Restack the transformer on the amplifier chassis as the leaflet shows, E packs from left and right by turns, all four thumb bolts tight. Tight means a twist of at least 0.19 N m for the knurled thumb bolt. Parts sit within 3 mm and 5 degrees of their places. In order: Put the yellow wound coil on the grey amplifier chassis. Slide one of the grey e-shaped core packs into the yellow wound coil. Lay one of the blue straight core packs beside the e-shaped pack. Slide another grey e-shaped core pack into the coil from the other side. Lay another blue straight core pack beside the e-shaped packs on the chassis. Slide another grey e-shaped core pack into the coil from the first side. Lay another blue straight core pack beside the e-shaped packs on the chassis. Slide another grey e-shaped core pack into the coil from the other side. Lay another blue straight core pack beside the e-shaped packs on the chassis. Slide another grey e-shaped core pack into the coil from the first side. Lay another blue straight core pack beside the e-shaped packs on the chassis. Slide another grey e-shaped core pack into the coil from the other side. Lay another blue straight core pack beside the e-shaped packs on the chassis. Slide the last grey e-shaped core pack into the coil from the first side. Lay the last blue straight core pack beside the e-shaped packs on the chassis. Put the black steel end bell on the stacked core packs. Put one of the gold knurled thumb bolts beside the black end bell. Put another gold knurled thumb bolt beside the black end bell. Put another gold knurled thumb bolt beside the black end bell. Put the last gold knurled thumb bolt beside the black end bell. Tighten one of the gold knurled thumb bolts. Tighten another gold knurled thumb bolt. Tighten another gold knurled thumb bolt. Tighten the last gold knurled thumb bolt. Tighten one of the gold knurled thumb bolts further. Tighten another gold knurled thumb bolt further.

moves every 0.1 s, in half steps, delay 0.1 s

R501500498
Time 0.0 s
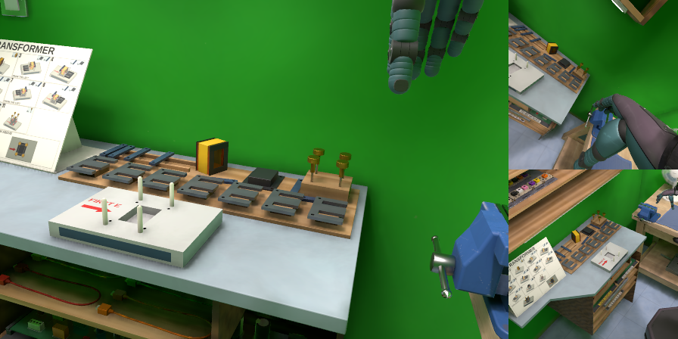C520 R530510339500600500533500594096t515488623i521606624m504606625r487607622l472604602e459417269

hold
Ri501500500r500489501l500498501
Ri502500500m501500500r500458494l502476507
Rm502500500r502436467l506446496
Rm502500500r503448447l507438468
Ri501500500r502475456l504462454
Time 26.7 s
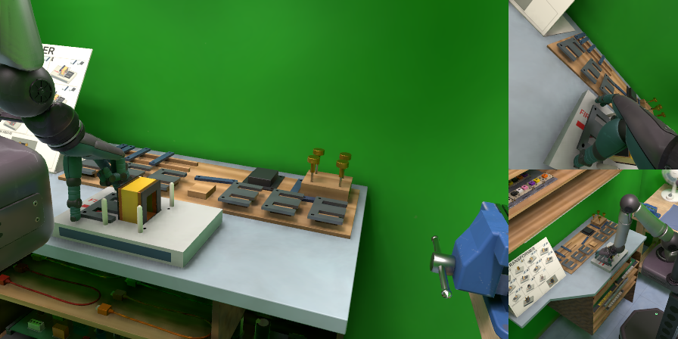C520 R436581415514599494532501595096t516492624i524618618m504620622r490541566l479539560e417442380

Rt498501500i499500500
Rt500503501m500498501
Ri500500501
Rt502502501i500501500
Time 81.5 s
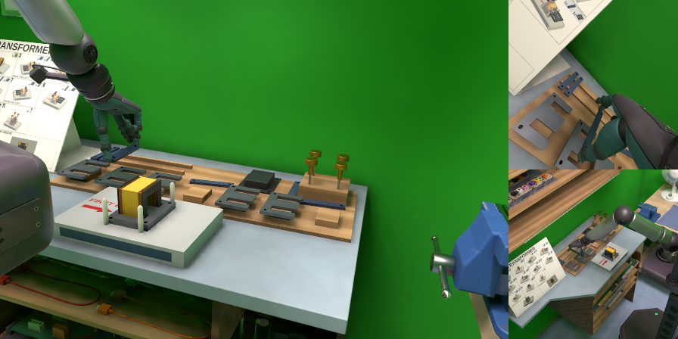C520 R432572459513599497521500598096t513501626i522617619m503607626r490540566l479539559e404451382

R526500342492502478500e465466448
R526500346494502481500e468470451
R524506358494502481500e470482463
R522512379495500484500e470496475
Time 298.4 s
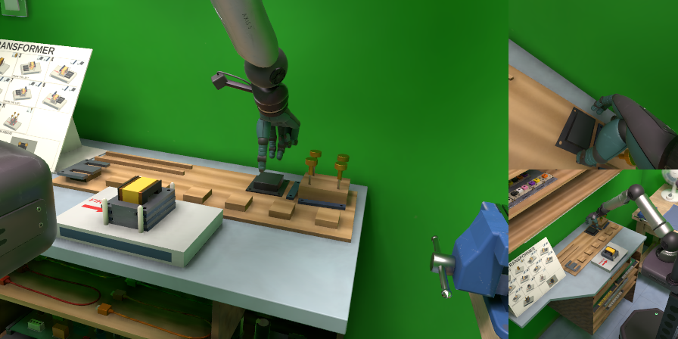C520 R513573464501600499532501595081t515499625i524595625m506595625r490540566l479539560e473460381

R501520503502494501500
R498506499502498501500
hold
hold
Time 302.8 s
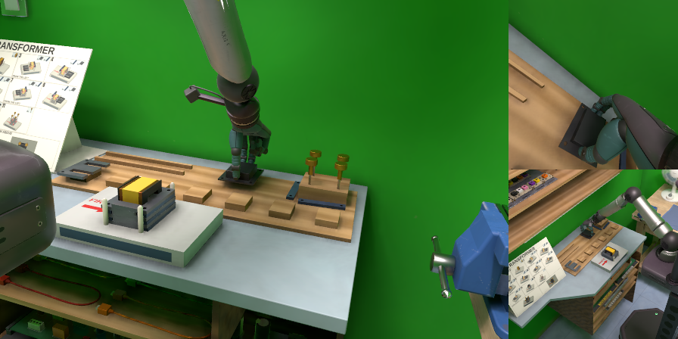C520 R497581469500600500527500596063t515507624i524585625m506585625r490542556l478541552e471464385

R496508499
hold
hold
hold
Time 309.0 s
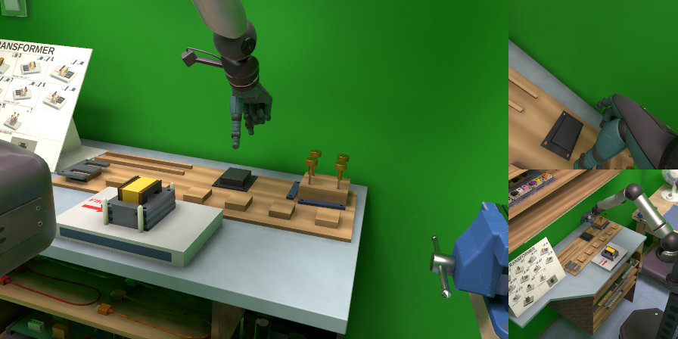C520 R500562467507600497528500596072t515488623i516606624m506543575r490540566l478539559e460452383

R627536462485504444500
R601566469488504454500
R566586478492502468500
R534584488
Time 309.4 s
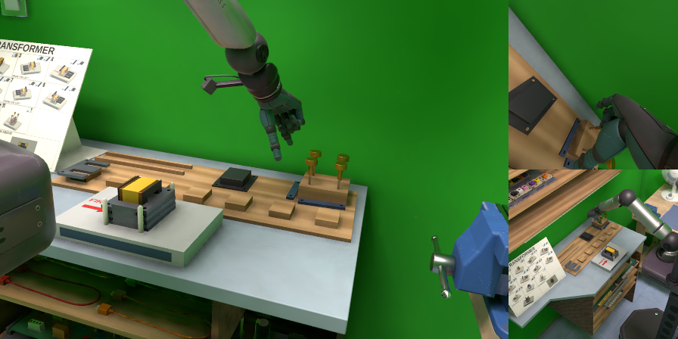C520 R522567461537592489530500595072t515488623i516606624m506543575r490540566l478539559e452460391

R513566492
R504538495
hold
hold
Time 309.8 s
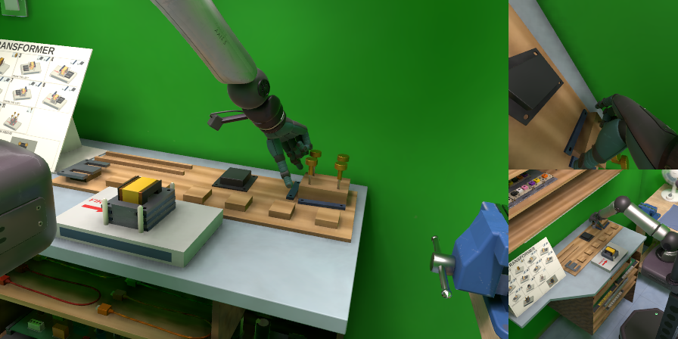C520 R527580459543589487530499595072t515488623i516606624m506543575r490540566l478539559e452470396

hold
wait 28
R501500498
R500506500
R500510500
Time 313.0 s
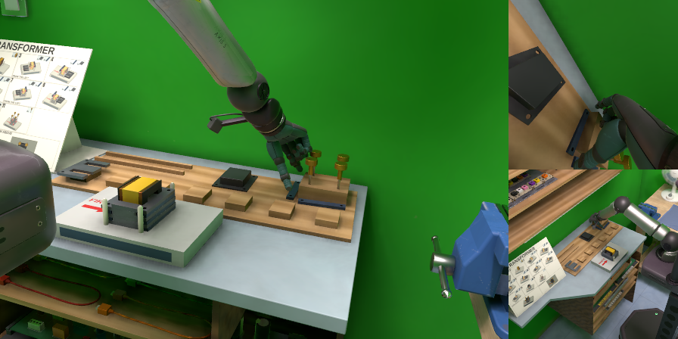C520 R527580460543589487530499595072t515488623i516606624m506543575r490540566l478539559e453471396

R501512498501500498500
R501512498
R499512497
R498512499
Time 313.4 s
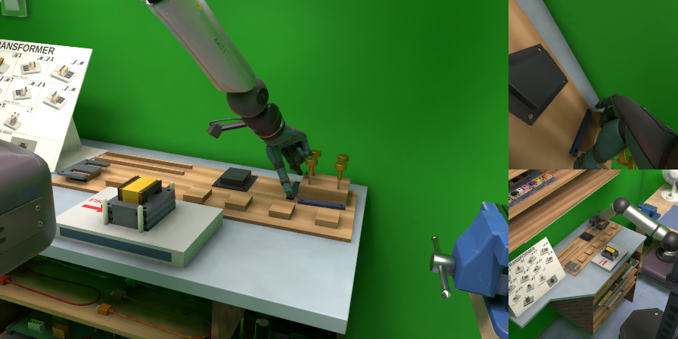C520 R527583460544589487530499595072t515488623i516606624m506543575r490540566l478539559e452473397

R500512500
R501510498
R501510498
R501508498
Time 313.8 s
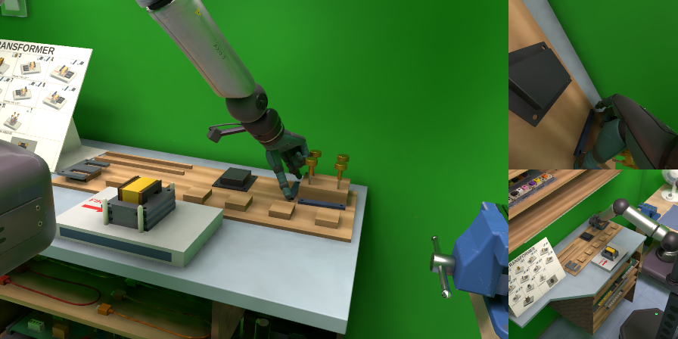C520 R527585460544589487530499595072t515488623i516606624m506543575r490540566l478539559e452475397

hold
hold
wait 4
Rt500502501i500498501
Rt500507502i499492502
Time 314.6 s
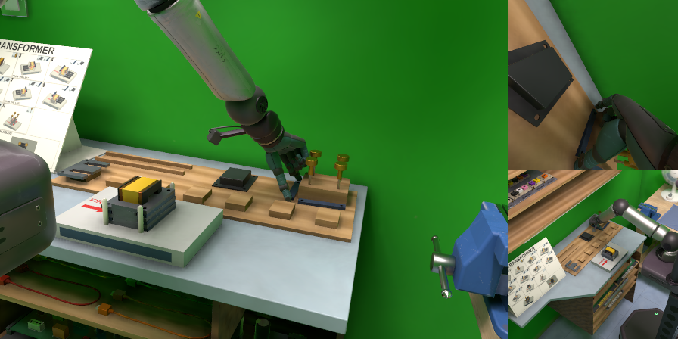C520 R527586460544589487530499595071t515488623i516606624m506543575r490540566l478539559e453476398

Rt500511503i500488503m500500497r500500498l501501499
Rt500505501i500493501m500500499r500500501l501501501
Ri500497501r500500501l501500500
Rt500505501i500494501m500500498r500500498l500500499
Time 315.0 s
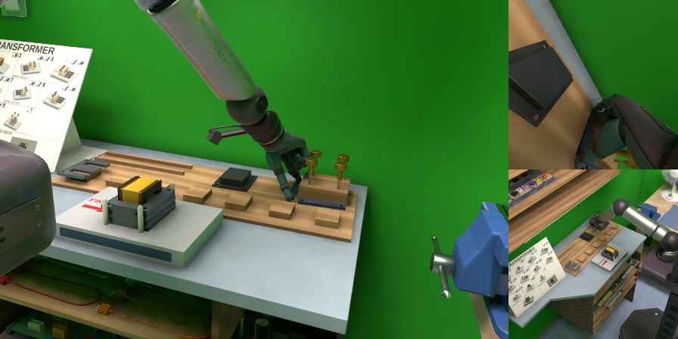C520 R527586460544589487530499595064t515492624i515599625m506543573r490540566l479539559e453475398

Rm500500497l500500497
Rt500507501i500493501
Rm500500497r500500497l501500498
Rm500500497r500500497l501501498
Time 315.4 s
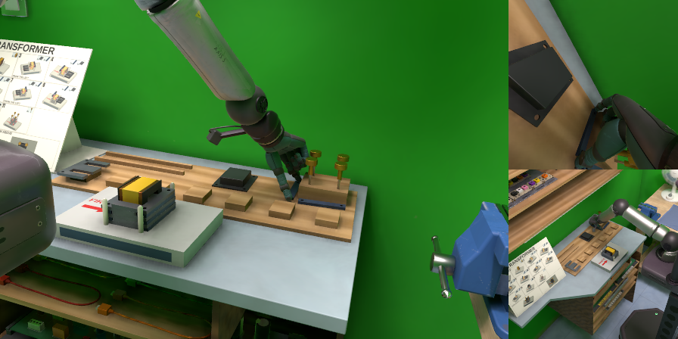C520 R527586460544589487530499595063t515493624i515599625m506543571r490540563l479539557e453475398

Rt500506502m500500497l500501498
hold
Rm500501498r500501498l500501499
R495500496500494500500
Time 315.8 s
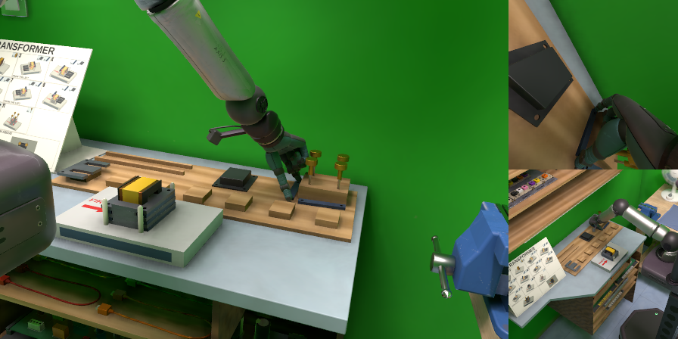C520 R527586460544589487530499595064t515492624i515598625m506544567r490540560l478540555e453475398

R486500497500486500500
R478500497500476500500
R470500496500468500500
R465500497499464502500
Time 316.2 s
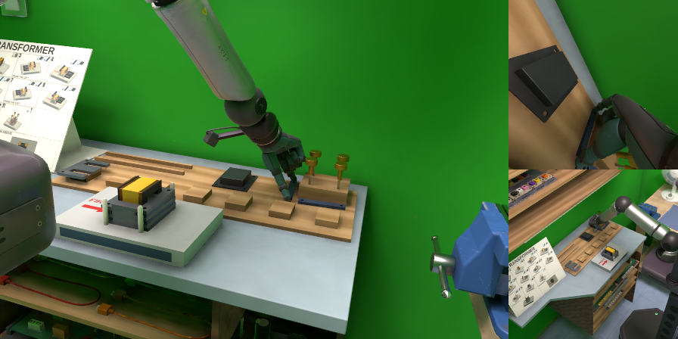C520 R524586460545589491521499598064t514493624i514599625m506545566r490541559l479541554e457473395

R462500500499462502500
R466498501500464500500e585486448
R471498499502470501500e572494455
R482498498502480501500
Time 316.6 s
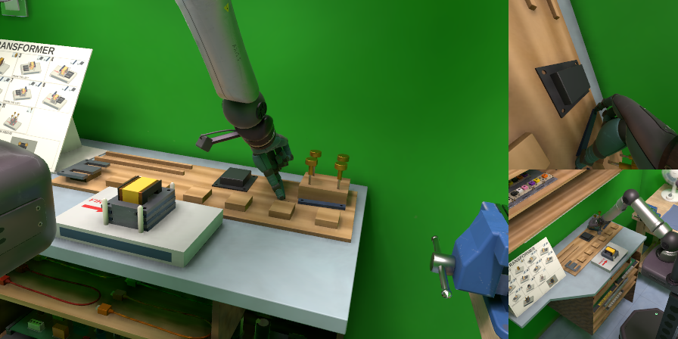C520 R518586460546589501498499600064t514493624i514599625m506545566r490541559l479541554e471468387

hold
hold
hold
Rt501504501i501496501
Rt500501500i500499500
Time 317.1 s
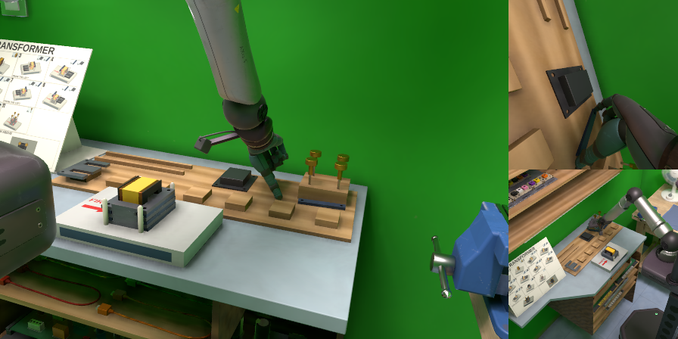C520 R516586461546589505492499600064t514493624i514599625m506545566r490541559l479541554e477467383

Rt500499500i500501500
Rt500497499i500503500
Ri500506499
Rt500497499m500499504r500500502l500500502
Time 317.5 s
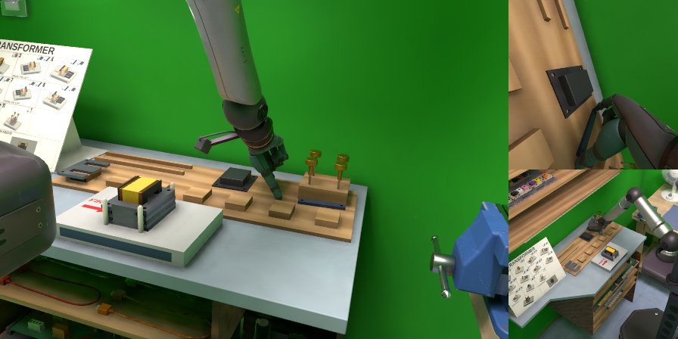C520 R516586460546589505492499600068t514491624i514602625m506545566r490541559l479541554e477467383

Rt501498499m500499505r500498503
Ri501501500m500500506r500498503
Rt501499500m500500504r500499503l500500502
Rm500500503
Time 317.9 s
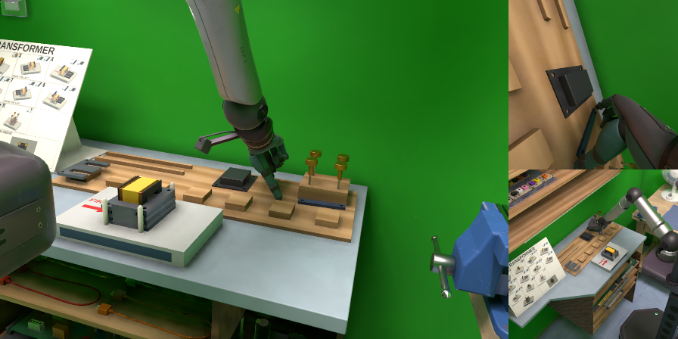C520 R516586460546589505492499600071t515488623i515605624m506544572r490539562l478541556e477467383

Rr500500502l500500502
Rm500500501r500500502
Rr500501502l501498502
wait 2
R498472499t500506501i500494501
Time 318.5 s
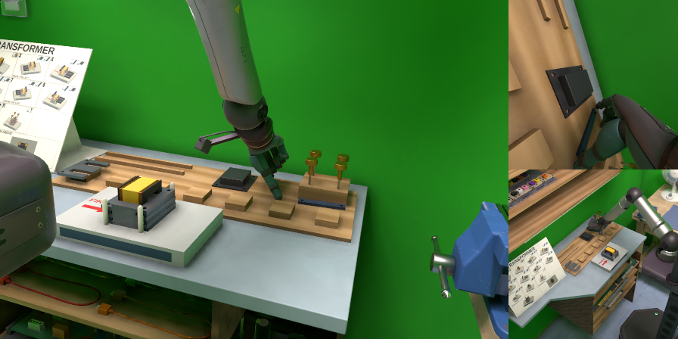C520 R516586460546589505492499600072t515488623i515605624m506544574r490540566l479539559e477467383

R498452499501506503500t500512501i500489501
R500452500508532509500t500513501i500486501
R503476499511562516500t500511498i500487493
R504492501516582522500t500511492i500487486
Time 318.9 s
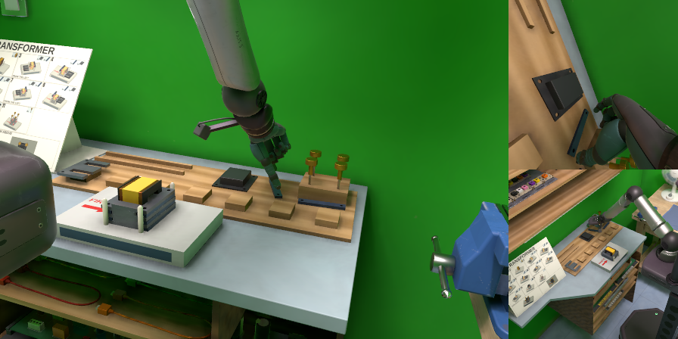C520 R516580460543590502503497600053t515500624i515592625m506544574r490540566l479539559e473463383

R505494504518588523500t500513484i500488483
R506494502520588522500t501510485i501490489
R505492504520588522500t501511489i501490495e315614568
R504492506520588522500t501511495i501491499e333640551
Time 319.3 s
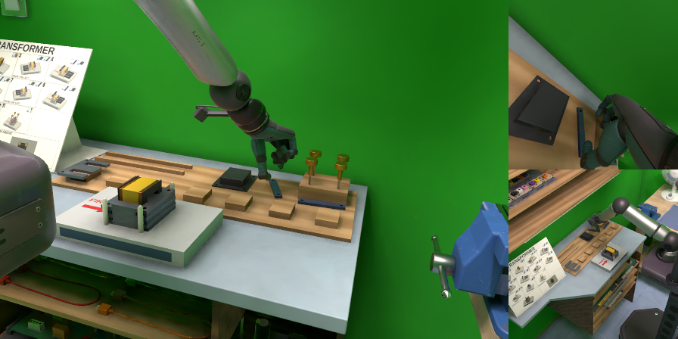C520 R517580460527596492554491584030t516515609i516576608m506544574r490540566l479539559e446468396

R504490508520594522500i501495500e371650533
R503494505520596522500t500503500i500497500e420638518
R504498501518592521500
R505510497517578518500i500499500
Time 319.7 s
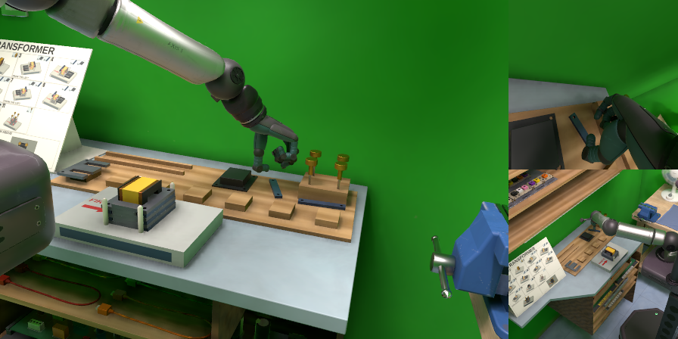C520 R517579461509599494592494540017t517524606i517569608m506544574r490540566l479539559e422492403

R506526496511554512500t500499500i500499500
R504534495506530508500t501503499i501495499m500500499r500500499l500500499
R501526496t500501500i500499500m500500501r499500500l500500501
Rt501505499i501496499m500500499r500500499l500500499
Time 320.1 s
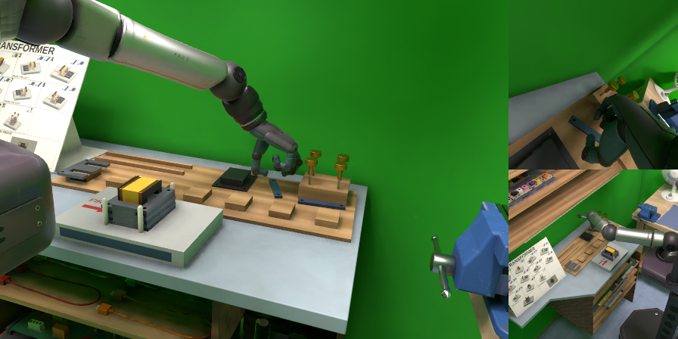C520 R517584462500600499600500509016t517524606i518566607m506544574r490540566l479539559e423503404

Rt500501500i499502500m500500501r500500501l500500501
hold
hold
hold
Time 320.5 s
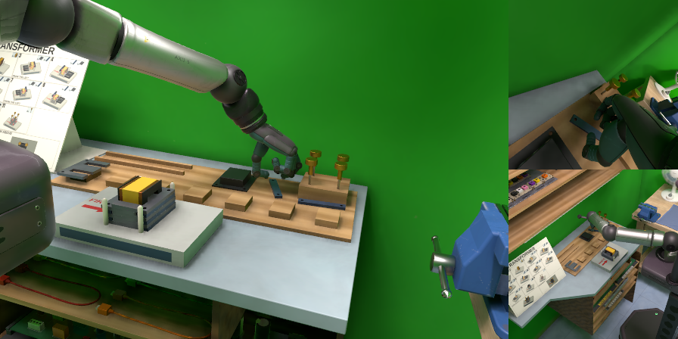C520 R517584462500600499600500509014t517526606i517567607m506543574r490540566l479539560e424503404

hold
R503498499
hold
R503498497
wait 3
R501512503503502499500
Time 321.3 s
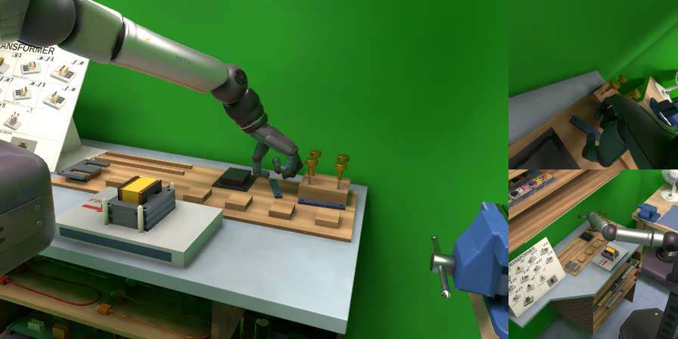C520 R517584461500600499600500509015t517526606i517568607m506543574r490540566l479539560e424503404

R503526505
R503532505
R503526503
R500516500
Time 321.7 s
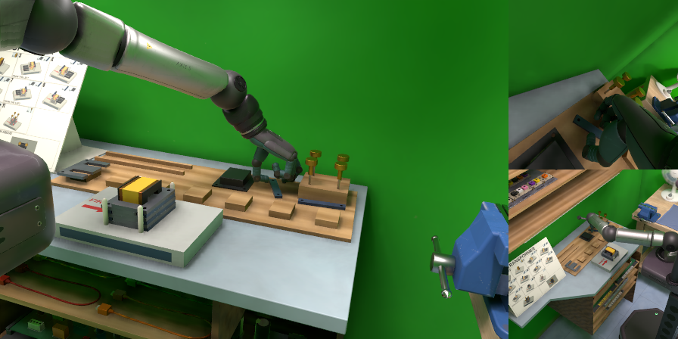C520 R517588463500600500600500508015t517526606i517568607m506543574r490540566l479539560e425506404

R501506498
hold
hold
Rt500505500i500495500
hold
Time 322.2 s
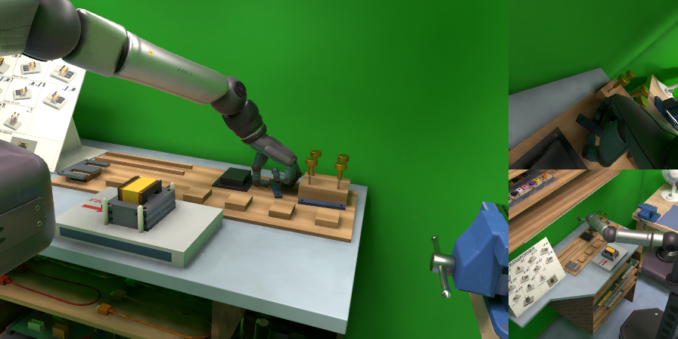C520 R517590463500600500600500508015t517526606i517568607m506543574r490540566l479539560e426508404

hold
Ri501495500
Rt500501500
Rt500497500i500495500
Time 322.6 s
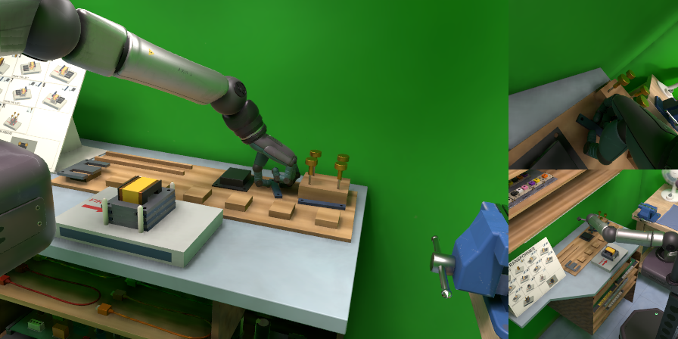C520 R517590463500600500600500508007t517531606i518562608m506543574r490540566l479539560e426508404

Ri500495500
Ri500495500
R501500496i500495500
Rt500501500i500499499
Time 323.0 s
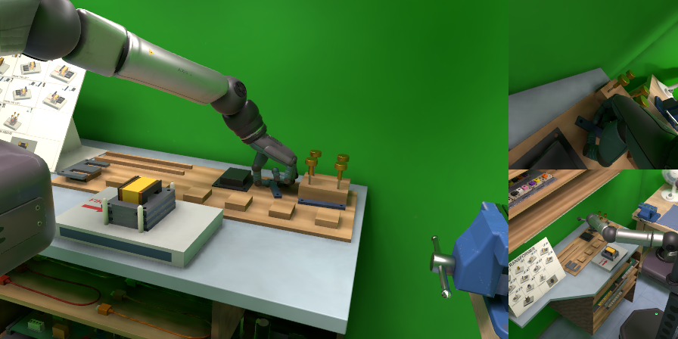C520 R517590463500600500600500508007t517528606i518557608m506543574r490540566l479539560e426508404

R501502496t501504499i501498498m500500499r500500499l500500499
Rt501506498i501496497m500500497r500500497l500500497
R501502498t501506498i501495497l501500497
Ri501494497m500500497r500500497
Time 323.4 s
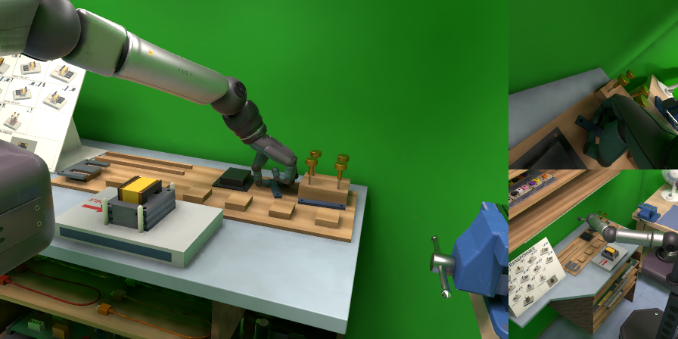C520 R517590463500600501600500508005t518531606i519557608m506544572r490540565l479539558e426508404

Rt500503498m500500497r500500497l501501497
Rm500500497r500500497
hold
Rm500500497r500500497l500500498
hold
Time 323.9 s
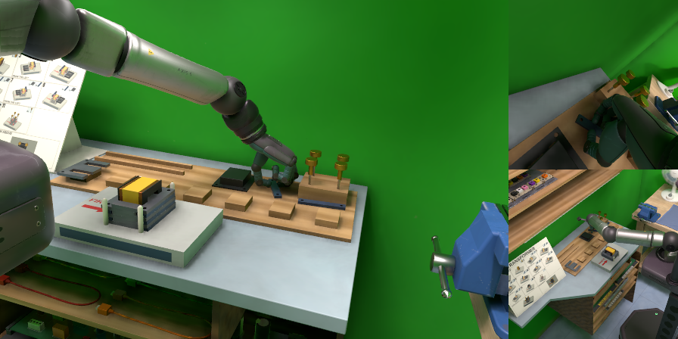C520 R517590463500600501600500508004t518532607i519558608m506544568r490540561l479540555e426508404

hold
R499488496m500500497r500501498l500501498
R495470490500504500500
R481450475500512500500
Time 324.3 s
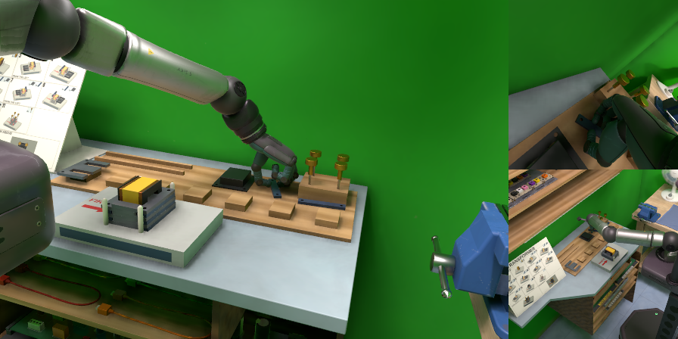C520 R517590463500600500600500508004t518532607i519558608m506544565r491540558l479541552e425508404

R464442456500522500500i501492496m500501498r499501499l500501499
R448456436500532500500
R437478424500538500500
R434498421500540500500t499503497i501493496r500501499e420506481
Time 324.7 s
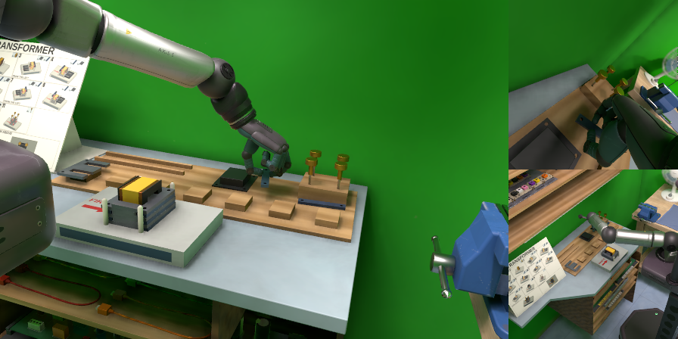C520 R510581455500600501600500494005t518531607i518558608m506545563r490541557l478542551e417502403

R438510426500538500500e430516481
R456524447497528501500e453524488
R477530469497516501500
R492530485
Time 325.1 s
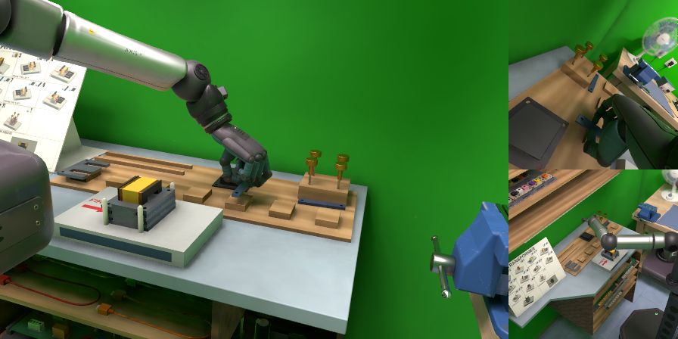C520 R500583444501600501596500473005t518532607i518558608m506545563r490542556l478542551e404503400

R500518494
R501508498
R501502498
hold
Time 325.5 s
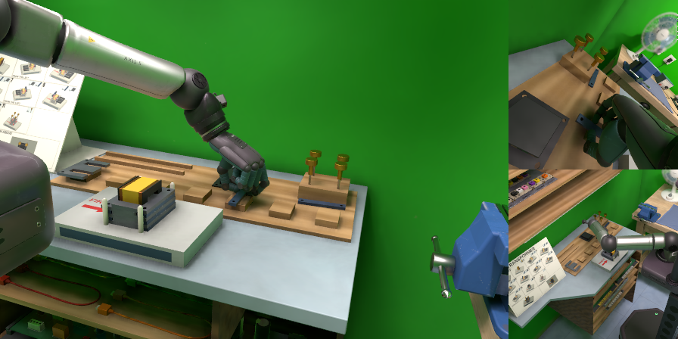C520 R500587443500600500596500472005t518532606i518558608m506545563r490542556l478542551e403505400

hold
Rt500501499i501496498
Rt500500501i500499500
Rt500498500i500502500
Rt500495501i500504500
Rt499491500i499511500m500499503r500499502l500499501
Ri499511500m500499506r500497503l500499503
Ri498510500m500500507r500499506l500499503
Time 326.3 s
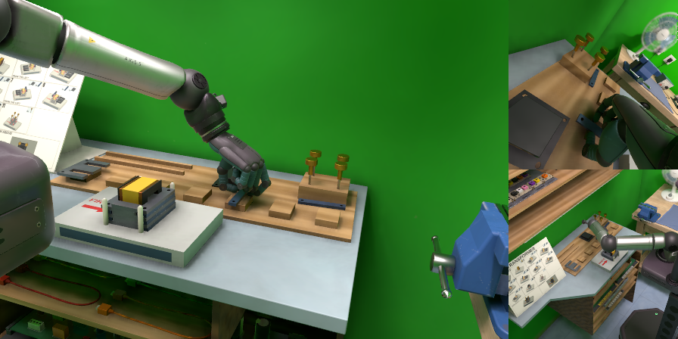C520 R499587443500600500596500472014t518525607i518565608m506544564r490541557l478541552e403505400

Rt500499500m500500506r500499504l501498506
Ri499502500m500500506r500500507l501498506
Rt500505499i501494499m500500503r500500503l501499504
Rt500509497i502490497m500500498r500501499l500501499
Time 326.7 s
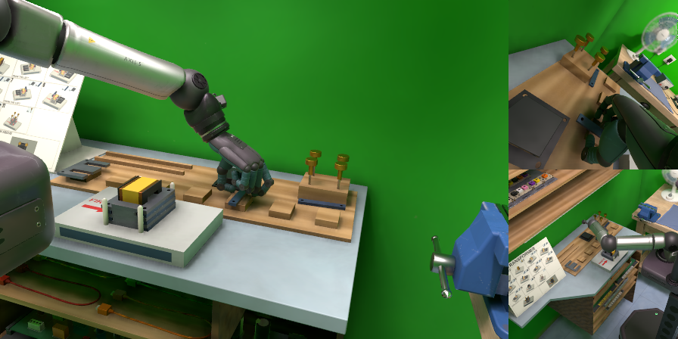C520 R499587443500600500596500472019t517523607i517571607m506543572r490540564l479539558e403505400

Rt500506498i501492498r500500497l501500497
Rt500504499m500500497r500500497l501500497
Rt500496502i499505503m500499503r500500502l500500502
R501490496500496500500r500501504
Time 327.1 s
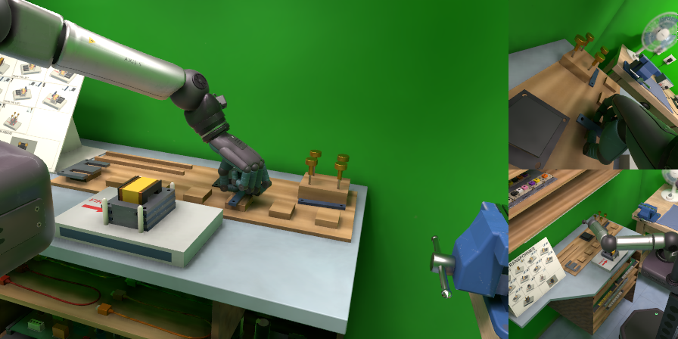C520 R500587443500600500596500472008t517530605i518562605m506544570r490540562l479539556e403506400

R499476496500488500500i499505502
R497468495502468501500m500501502r500500502l500500502
R496472494502442501500
R494478492500420500500
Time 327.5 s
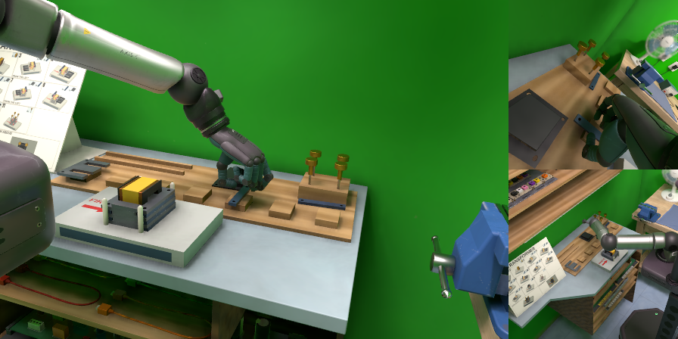C520 R499583442500600500599500484015t517526606i517568608m506543574r490541566l479539559e402502399

R493484489500410500500
R494486487501412498500
R495486490501422498500
R496486492501432498500
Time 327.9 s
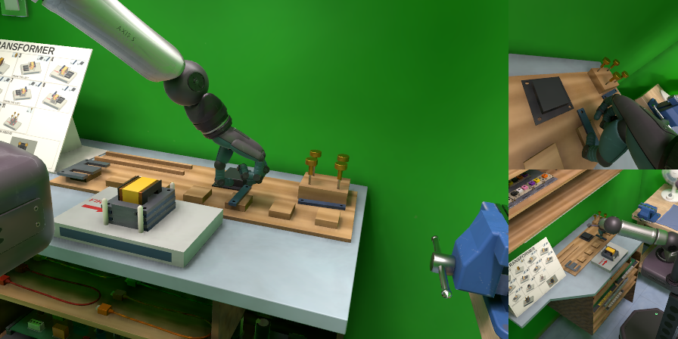C520 R498581441499600500593501536015t517526607i517568608m506544574r490540566l479539560e410477398

R496484494501436498500
R493482496500432500500
R492480497502426501500e702438408
R491482497502420501500e693466398
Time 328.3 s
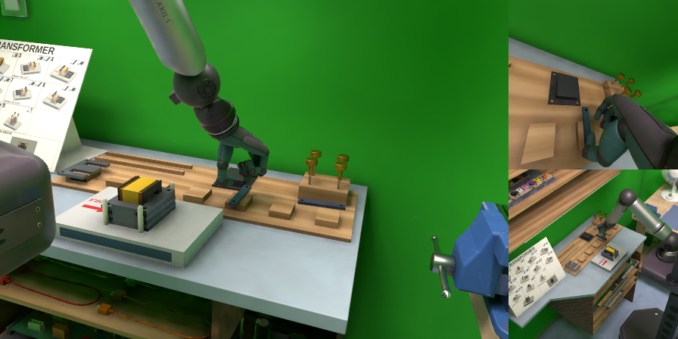C520 R497579440500600499572500570015t517526607i517568608m506544574r490540566l479539560e445452388

R491484495502418501500
R494486494501426503500
R496488494501442503500
R497492495501462503500
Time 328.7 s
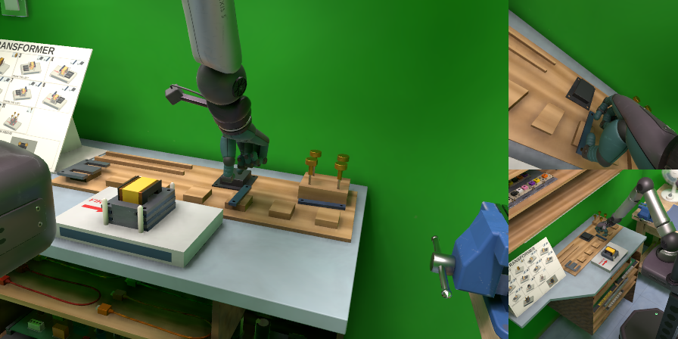C520 R496576439501600500532500595015t517526607i517568608m506544574r490540566l479539560e476448370

R497498497499480502500
R497502497499492502500
hold
hold
